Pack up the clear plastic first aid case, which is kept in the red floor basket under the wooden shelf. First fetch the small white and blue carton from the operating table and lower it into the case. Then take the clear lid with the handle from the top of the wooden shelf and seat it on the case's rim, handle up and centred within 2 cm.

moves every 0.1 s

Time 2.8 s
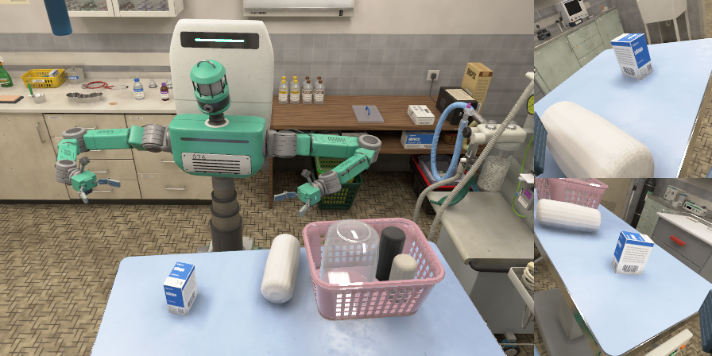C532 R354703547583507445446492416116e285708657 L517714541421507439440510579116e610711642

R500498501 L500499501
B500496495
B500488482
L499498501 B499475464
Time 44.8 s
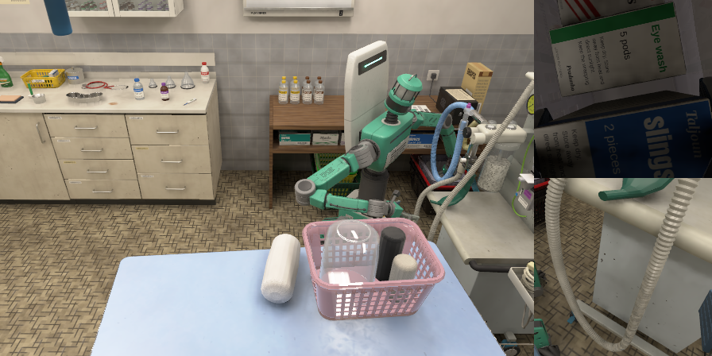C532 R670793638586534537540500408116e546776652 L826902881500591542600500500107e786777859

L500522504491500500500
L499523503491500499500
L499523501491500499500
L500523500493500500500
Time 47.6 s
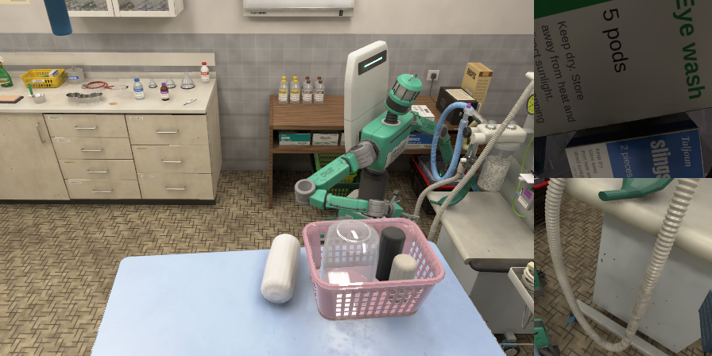C532 R670793639586534537540500408116e546776652 L826915882501596529600499499116e782794855

L499461498509500500500
L499460495511500500500e510461509
L499462492512500501500
L499465492514500501500
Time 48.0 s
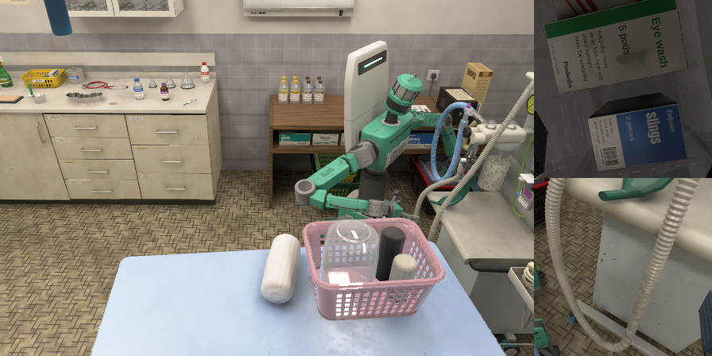C532 R670793639586534537540500408116e546776652 L826900880501590543600500499116e786777859

L500469490516499501500
L500469489518499500500
L500466486519500500500
L500461482519500500500
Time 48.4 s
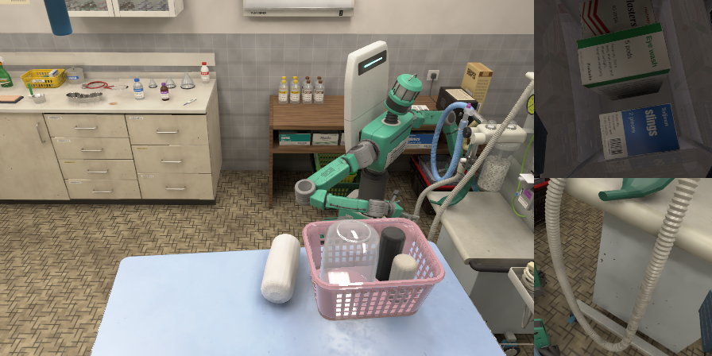C532 R670793639586534537540500408116e546776652 L825887875501577564600499499116e789771857

L500455476518500500500
L500452472516500500500
L500452467513499501500
L500454464510499501500
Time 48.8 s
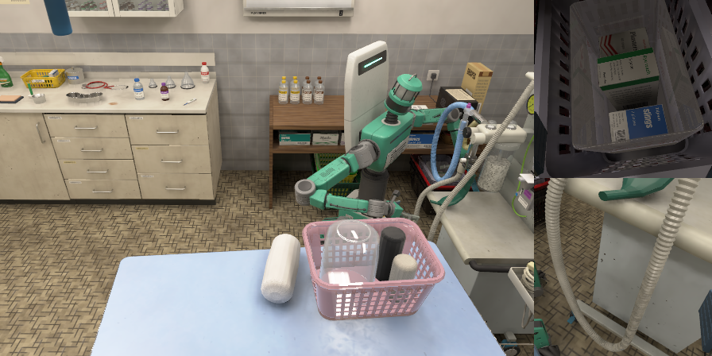C532 R670793639586534537540500408116e546776652 L826868863501563578600499499116e792763853

L499455463507499501500
L497455465506500501500
L497459468505500501500
L497466472
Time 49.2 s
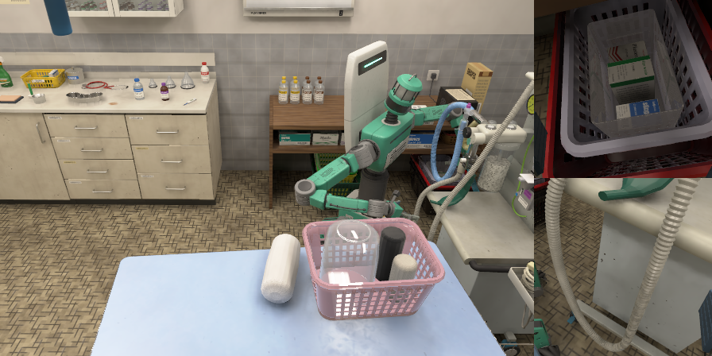C532 R670793638586534538540500408116e546776652 L825851849502557582600499499116e793756850

L497475479502499501500
L498482486
L499490493
hold
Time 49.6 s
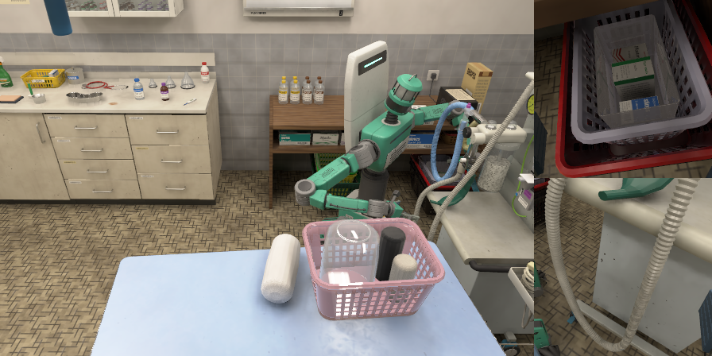C532 R670793638586534538540500408116e546776652 L824845844501556583600500499116e794753849

hold
hold
hold
L496488499501500500500
L493475498502501500500
